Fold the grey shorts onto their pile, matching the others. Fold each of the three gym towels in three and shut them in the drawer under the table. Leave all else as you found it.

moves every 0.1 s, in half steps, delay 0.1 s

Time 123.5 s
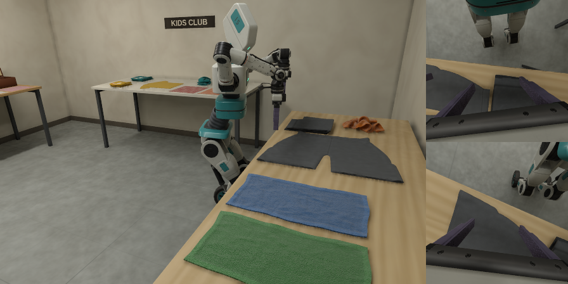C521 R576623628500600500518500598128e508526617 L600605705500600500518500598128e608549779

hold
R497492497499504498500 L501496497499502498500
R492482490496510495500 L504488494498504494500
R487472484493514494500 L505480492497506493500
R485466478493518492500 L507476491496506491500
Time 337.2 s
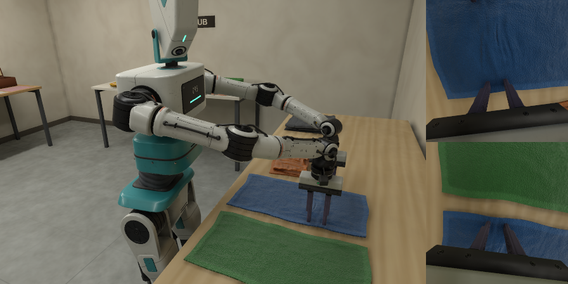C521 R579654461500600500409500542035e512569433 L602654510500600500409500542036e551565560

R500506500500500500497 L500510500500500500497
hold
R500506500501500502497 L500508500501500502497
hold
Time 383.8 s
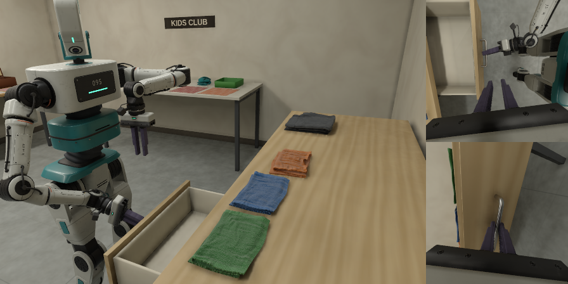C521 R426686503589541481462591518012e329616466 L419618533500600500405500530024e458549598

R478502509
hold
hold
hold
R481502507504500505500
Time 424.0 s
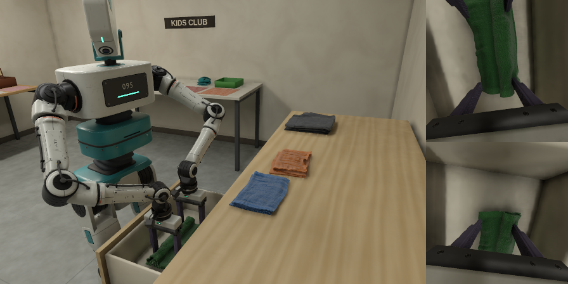C521 R447693468499600501410498543086e385600435 L467693510499600501410499543086e495588569

R490498506504500511500 L487498505505500513500
R490500506504500509500 L490500506504500511494
R491500504503500507494 L491500505503500507500
R492502501502500506500 L493500503504500505494
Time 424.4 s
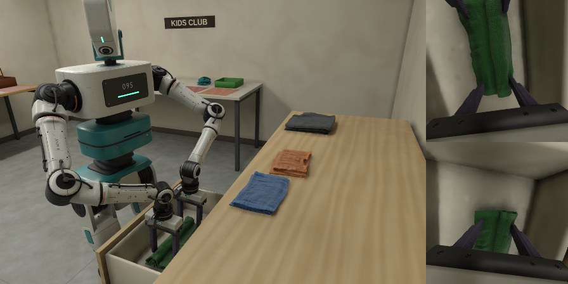C521 R445692470493600504410492542074e387600436 L465692512492600504410491543074e495588570

R496502501501500504494 L496504501
R498504501501500504500 L498506501501500502494
R500508500501500504494 L498508501501500502500
R500512500 L500510500501500502494
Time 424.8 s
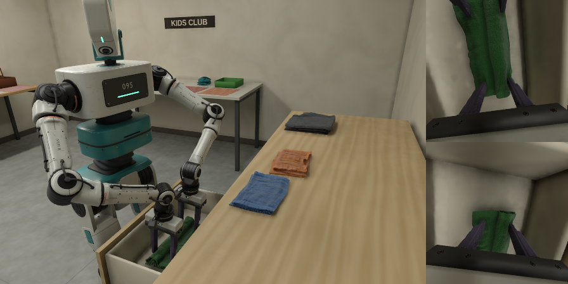C521 R444693470489599505410488542062e388600437 L464693512489599505410488543062e494589569

R499508503500500500494
L500502500500500500497
R500500500500500500497
hold
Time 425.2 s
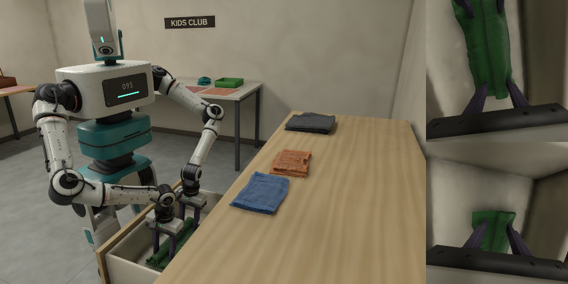C521 R444694470489599505410488542053e388601437 L464694512489599506410488543053e494589569

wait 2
R500502500 L500502500
R500504500 L500504500
R500506500 L500506500
L500506500
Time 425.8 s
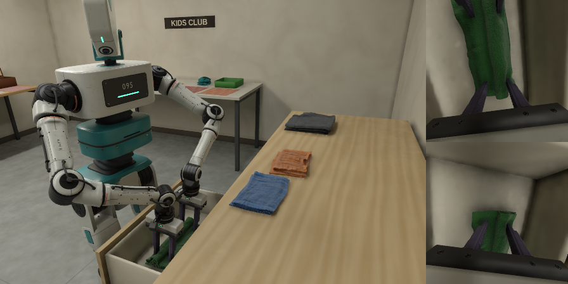C521 R444695470489599505410488542053e388601437 L464695512489599506410488543053e493590569

R500504500 L500506500
R500506500
L500504500
L500504500
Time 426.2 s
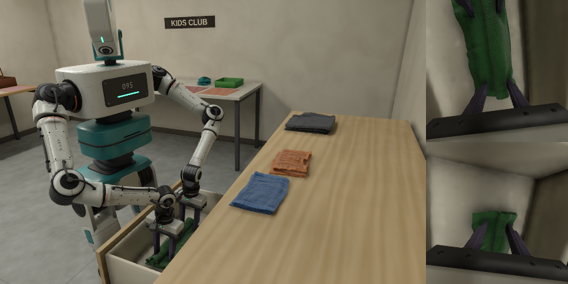C521 R444696470489599505410488542053e388601438 L464696512489599505410488543053e493590569

hold
R499504498 L500504500
hold
L499504503
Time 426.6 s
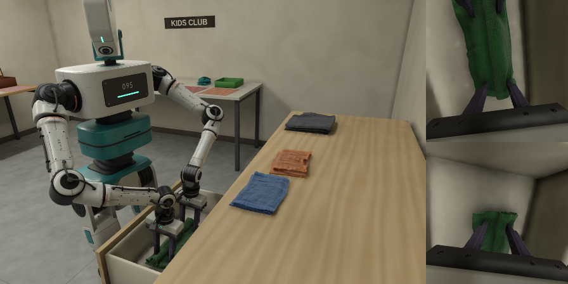C521 R444696470489599505410488542053e388601438 L464696512489599505410488543053e493590568

R500504500
hold
L500506500
R499504498
hold
L499504503
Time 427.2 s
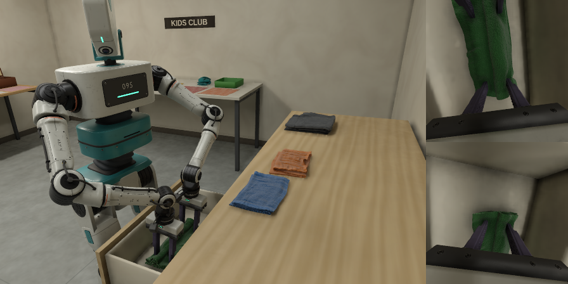C521 R444696470489599505410488542053e388601438 L464696512489599505410488543053e493590568

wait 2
R501506497500500500529 L503506501501500502529
R507506495 L507506497
R510504494 L511506496
R514504492 L515506494
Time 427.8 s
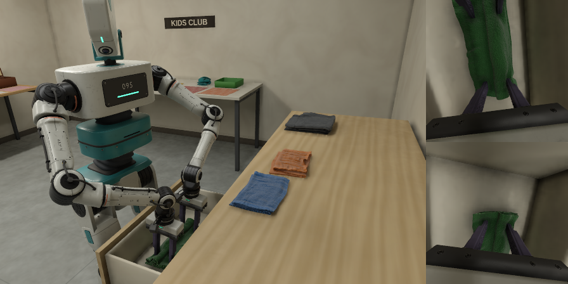C521 R445696469489599505410488542068e389601438 L464696511489599505411487543054e493590568

R511506496 L514506497
R507506497 L509506501
hold
hold
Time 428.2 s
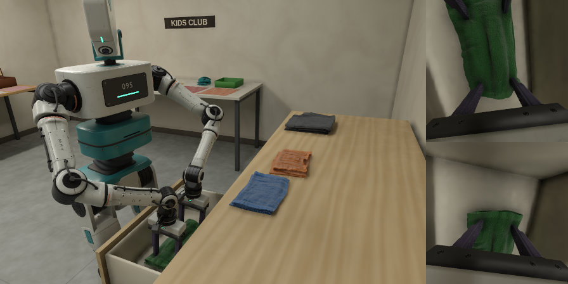C521 R447696469490599505410489542081e390601438 L466696510489599505411488543081e493590568

hold
R501506497500500500521 L504506500500500500521
R505506496499500496500 L506506500499500496500
R507508495498500494500 L510508498497500493500
R509508495495500493500 L512506498497500493500
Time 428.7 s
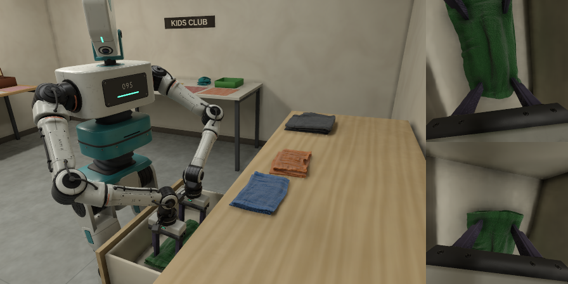C521 R448696468492600504410491542081e389601438 L467696510491600504410491543088e493590568

L510506498498500494500
R504504499499500498500
R502504499 L501504502
R500506500
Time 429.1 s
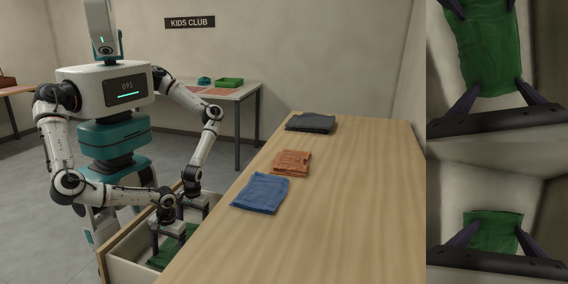C521 R449696468496600502410495542101e388601438 L468696509495600502410495543102e493590568

hold
hold
R499486498 L503488501502498499500
R499468498 L503468501
R499452498499502498500 L503452501501498497500
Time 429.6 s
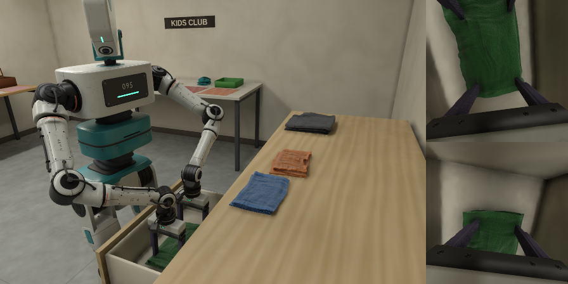C521 R449694468496600502410495542102e388600436 L468694510496600502410495543102e494588569

R500444500 L500444500499498498500
R500436500499500496500 L500436500499500496500
R502430499 L500432500499500496500
R502426499499500496500 L502426499499500496500
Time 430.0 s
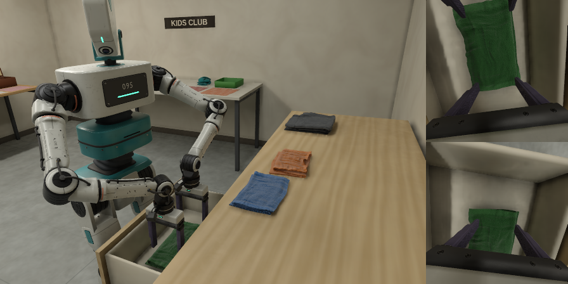C521 R449681467498600501410498543102e386596431 L469681510498600501409498542102e499581571

R506424500499500496500 L506422500
R510420498 L510420498499500498500
R514420499499500498500 L514420499499500496500
R517420500499500496500 L516420498499500496500
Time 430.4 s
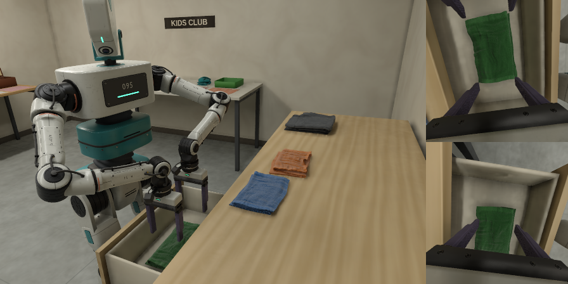C521 R451664467501600500410501543102e386590428 L470664509501600500409501542102e503573574

R517422500 L516424498
R518428497499500498500 L518428497501500497500
R520432496499500498500 L520432496500500496500e510458505
R518440497497500499500 L518438497e508462505
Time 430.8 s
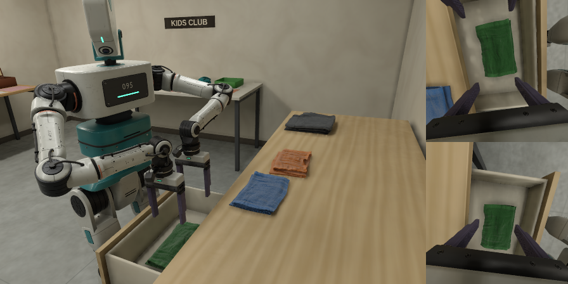C521 R454649467503600499410503543102e389586426 L474649509503600499409503542102e505566575

R515448501 L514448499499500498500e507468506
R509470501499500498500e511482496 L509472501
L502490499
hold
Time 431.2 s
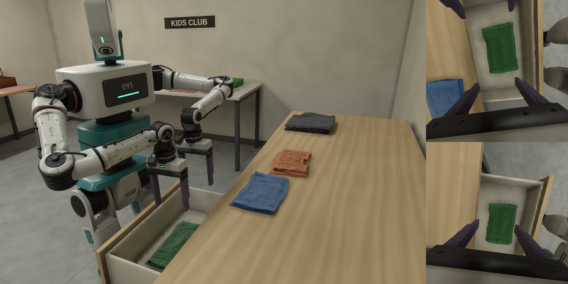C521 R457638467504600498410505543102e393581425 L477638509505600498409505542102e506559577

hold
R500500500 L502502499
hold
B500500504
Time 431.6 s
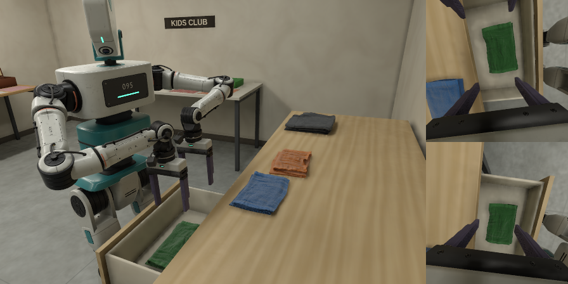C521 R457639467504600498410505543102e393581425 L477638509505600498409505542102e506559577

B500500517
L501500502 B500500535
R501500504 B500500551
B500500560
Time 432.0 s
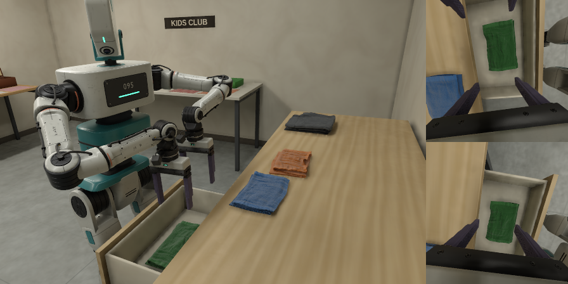C521 R462639472505600498407505536102e404581426 L479638515505600499407505536102e503559588

R501500502500498500500 L501500502 B500500562
B500500558
R500500500500500500500 B500500548
B500500533
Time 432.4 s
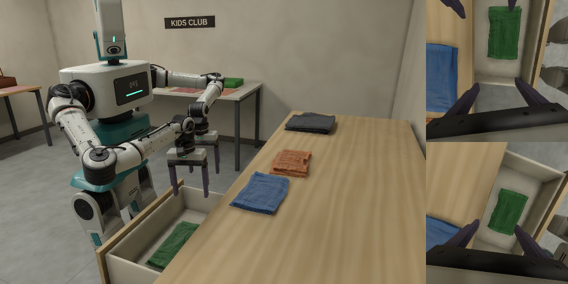C521 R475639487505600499402505518102e425581432 L483638533505600500402505518102e493559608

R499500498 L499500498 B500500514
R499500496 L499500496
hold
hold
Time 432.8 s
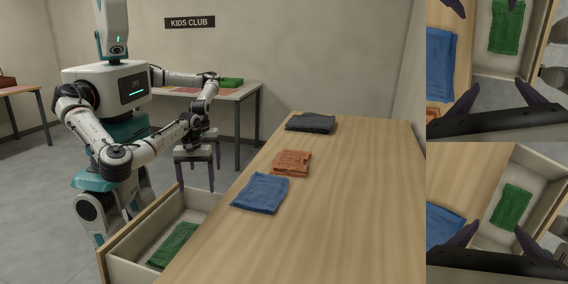C521 R477639491505600499401505515102e427581432 L484638537505600500401505514102e492559610

hold
R514500503500502500494 L518500502500502500494
R530498505499506498500 L537498503499506498500
R540498508499508496500 L553498503499508496500
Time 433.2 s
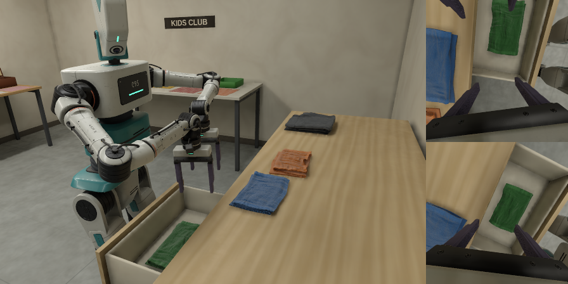C521 R479639491505600499401505516102e429580434 L486638537505600500401505515102e492559611

R542498509499510496500 L558498505499510496500
R547498510499510496494 L562498506499510496500
R551498510499510496500 L566498504499510496494
R556496511499510496494 L571498505499512496500
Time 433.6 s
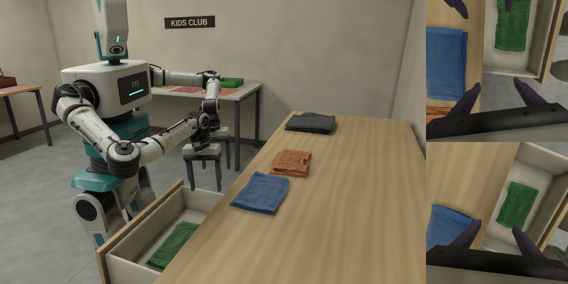C521 R488638493507600498403507523090e435580440 L499638538507600498403507522090e492558613

R556496511500512496500 L573498506499512496494
R556498511500512496494 L574498508499512496500
R556498511499512496500 L575496505499512496494
R556496512498510494494 L572496504499510496500
